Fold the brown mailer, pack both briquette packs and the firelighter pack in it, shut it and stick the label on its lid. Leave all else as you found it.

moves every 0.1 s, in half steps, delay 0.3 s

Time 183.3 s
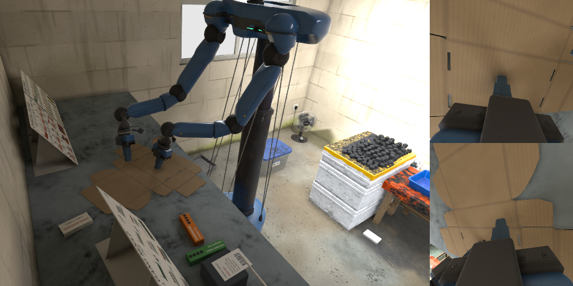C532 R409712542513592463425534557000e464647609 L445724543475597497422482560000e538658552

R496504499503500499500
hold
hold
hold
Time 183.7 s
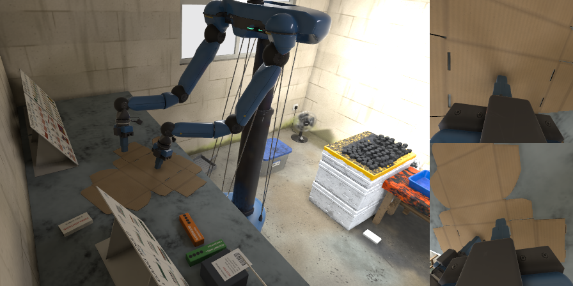C532 R405704547506595469423524559000e466649611 L445724543475597497422482560000e538658552

hold
R492504497
R491506496
hold
hold
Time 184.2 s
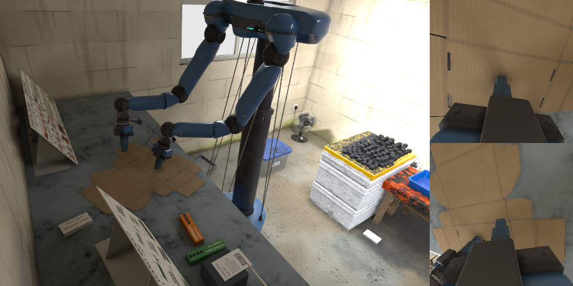C532 R405704547506595469423524559000e466649611 L445724543475597497422482560000e538658552

hold
R503506531502500504500
R508508563507500507500
R510510576509500508500
R508508575508500510500
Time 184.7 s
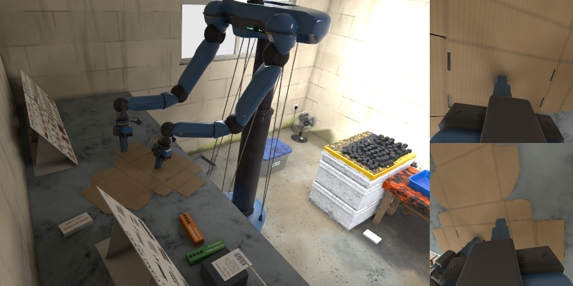C532 R404705546506595469423524559000e465648610 L445724543475597497422482560000e538658552

R510510576508500510500
R505510568507500507500
R481518533507500507500
R455528496507500507500
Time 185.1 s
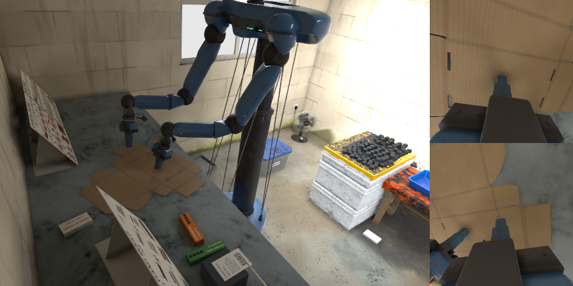C532 R407706562499597474422515560000e474655619 L445724543475597497422482560000e538658552

R441532480507500507500
R441532477506500506500
R447532475504500505500
R452536471504500505500
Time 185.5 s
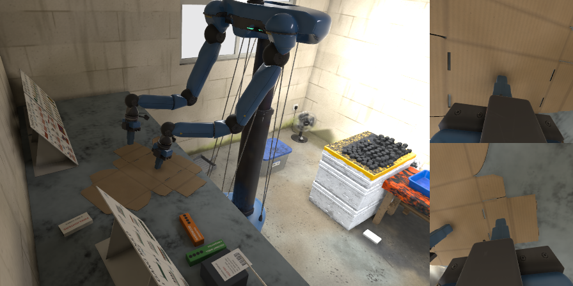C532 R404709570493597479421507561000e476657622 L445724543475597497422482560000e538658552

R453538469504500505500
R456536468502500504500
R466536472
R478536478
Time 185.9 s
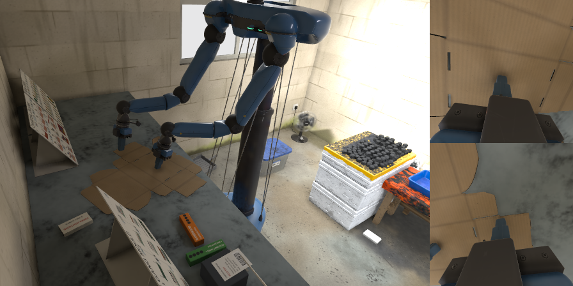C532 R392716565489598482421502561000e467651616 L445724543475597497422482560000e538658552

R494526484
R505514489
R508506491
R511504491
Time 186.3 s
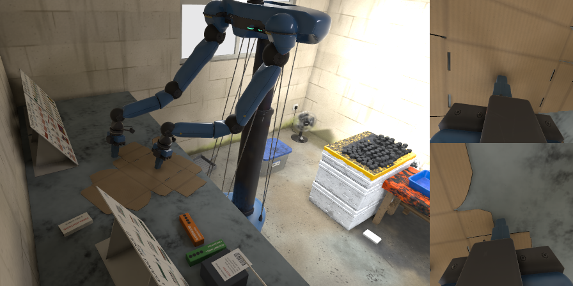C532 R386724559487598484420500561000e457642609 L445724543475597497422482560000e538658552

R508498491
R503492492
R504488493
R506480492
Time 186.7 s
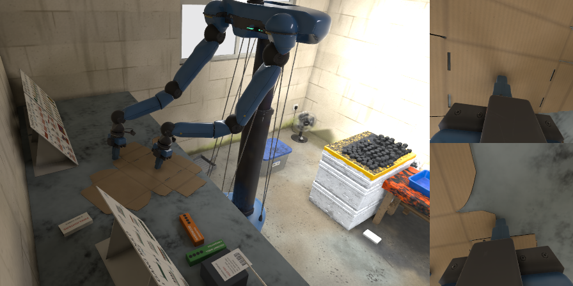C532 R387725558487598483421499561000e458643608 L445724543475597497422482560000e538658552

R509474489
R514468486
R520468480
R527470474
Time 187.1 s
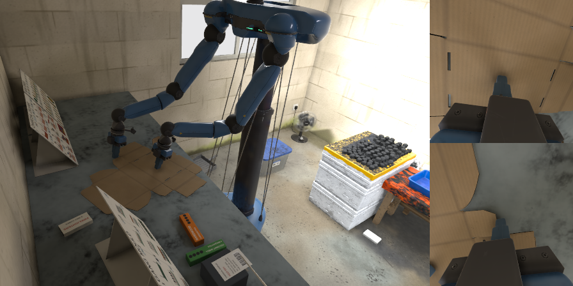C532 R388721557486598484421499561000e460644609 L445724543475597497422482560000e538658552

R537482467494500491500
R545496461488500485500
R547514462486500478500
R535512466484500477500
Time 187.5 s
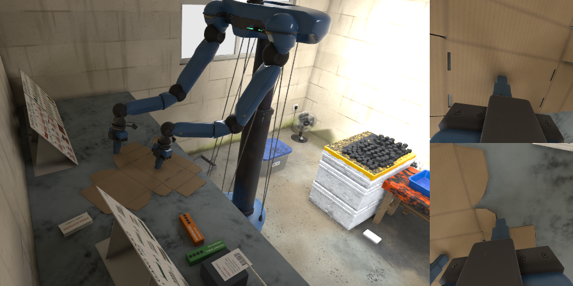C532 R391713555486598484421499561000e464647609 L445724543475597497422482560000e538658552

R534514467481500475500
R539520466478500471500
R537530469477500470500
R532540473480500472500
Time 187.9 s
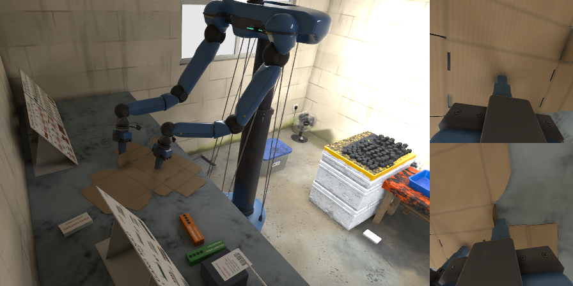C532 R401713547499597475421515560000e465647609 L445724543475597497422481560000e538658552

R522546478488500482500
R511540488
R496496499504500505500
R481448511510500514500
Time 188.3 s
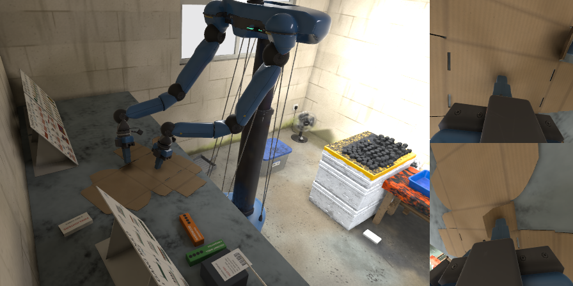C532 R410718541519589459427541556000e461645608 L445724543475597497422482560000e538658552

R464420529516500520500
R456416541521500523500
R468448529513500516500
R484484509
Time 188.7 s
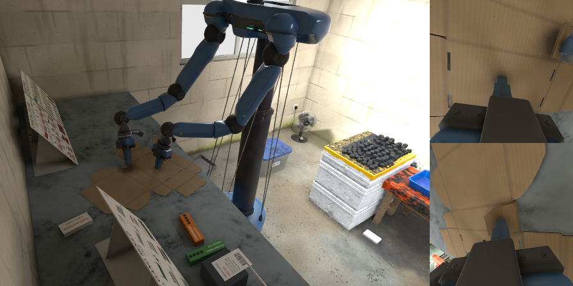C532 R410717540516590460426538556000e463646609 L445724543475597497422482560000e538658552

hold
hold
hold
hold
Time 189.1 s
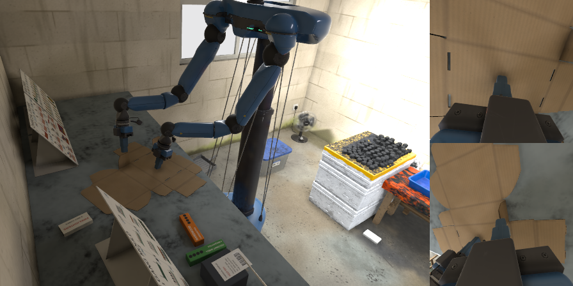C532 R404705546506595468423524559000e465648611 L445724543475597497422482560000e538658552

hold
R476502551509500508500
R456502605517500518500
R449514627522498514500
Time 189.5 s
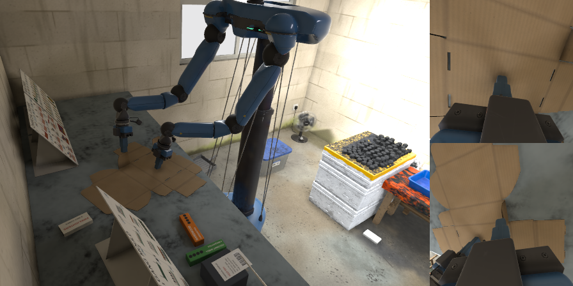C532 R404705546506595469423524559000e465648611 L445724543475597497422482560000e538658552

R447528630529498507500
R447550623529500503500
R449566610524500499500
R461570584519500496500
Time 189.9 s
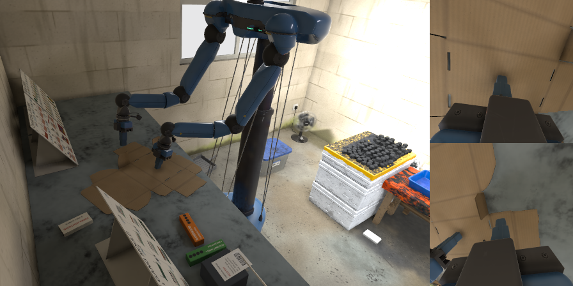C532 R397705565497598479421511560000e467652617 L445724543475597497422482560000e538658552

R474566557514500493500
R487552530
R494534508503500499500
R499520497
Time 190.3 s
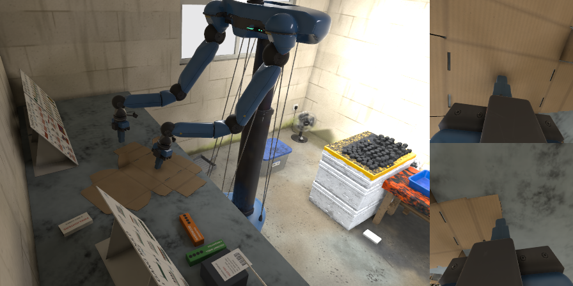C532 R388718589498600496421500561000e462650621 L445724543475597497422482560000e538658552

R500512493
R506506492
R509504489
R507498490
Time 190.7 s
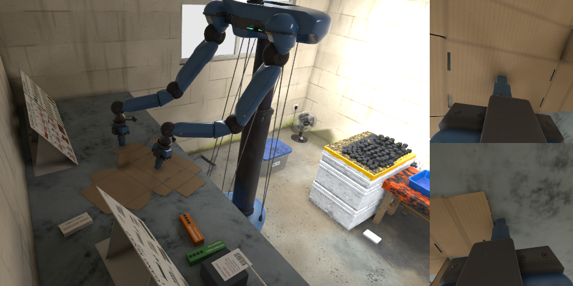C532 R387726593500600500421500561000e458647621 L445724543475597497422482560000e538658552

R502492494
R502488494
R502486494
R506480492
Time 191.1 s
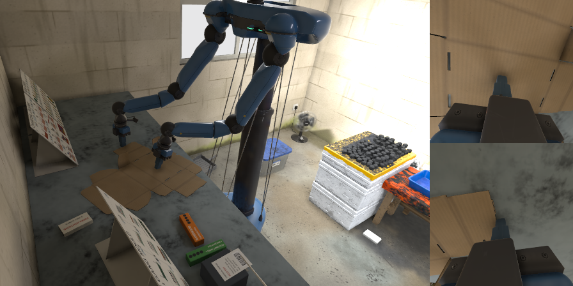C532 R388725592499600500421499561000e460648621 L445724543475597497422482560000e538658552

R507474490
R511472488
R517472482
R525472476496500492500
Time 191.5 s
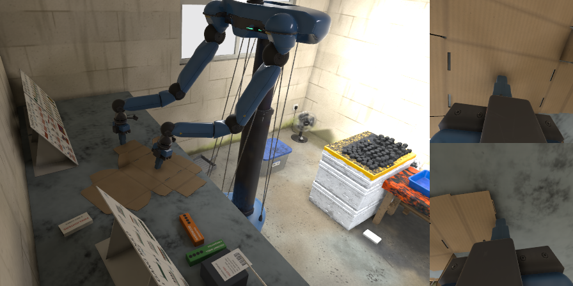C532 R389721591499600500421499561000e462649621 L445724543475597497422482560000e538658552

R532474471492500487500
R542482463488500482500
R549496458486498478500
R538532468491500484500
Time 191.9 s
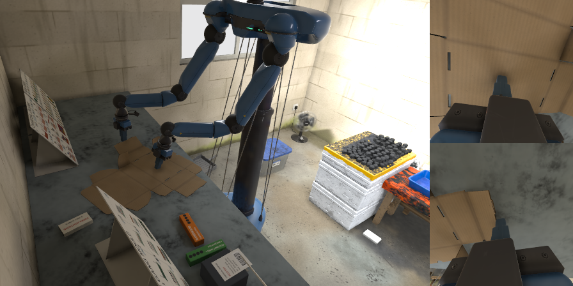C532 R392713589500600499421500561000e464651621 L445724543475597497422482560000e538658552

R520562480
R506570492504500505500
R497568498510500514500
R494552498512500515500
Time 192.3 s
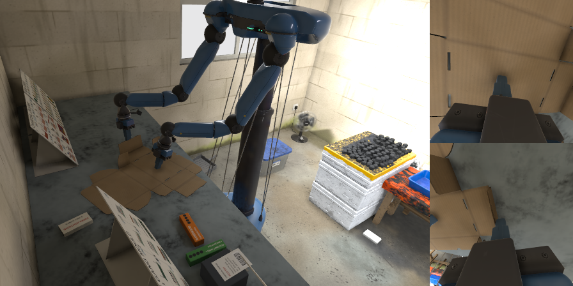C532 R401713582511599491421514560000e466652621 L445724543475597497422482560000e538658552

R496526495509500511500
R504514493
R507506493
R506500494498500496500
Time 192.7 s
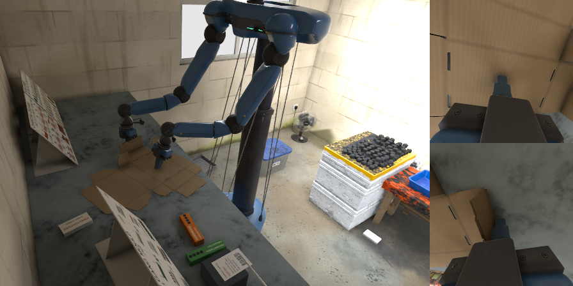C532 R401725581504600497421505561000e468653620 L445724543475597497422482560000e539658552

R503494495494500494500
R503486495490500486500
R506478494486500478500
R511470491484500477500
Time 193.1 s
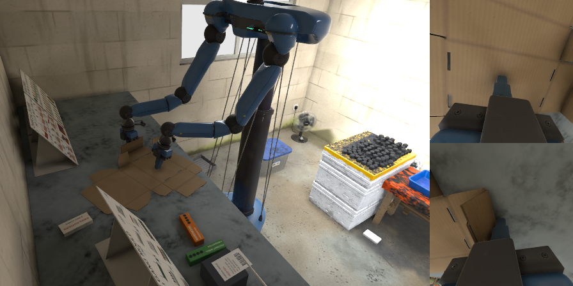C532 R402725581502600498421503561000e469653619 L445724543475597497422482560000e538658552

R516466487484500477500
R522466481486498481500
R531466475490500486500
R540470469495500489500
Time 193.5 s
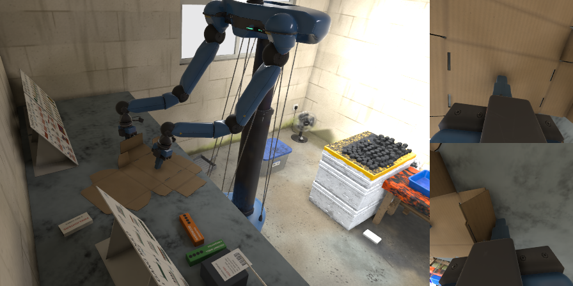C532 R403720580514598488422518560000e466652620 L445724543475597497422482560000e538658552

R546480463497500493500
R545486461498500496500
R544494462
R543502464
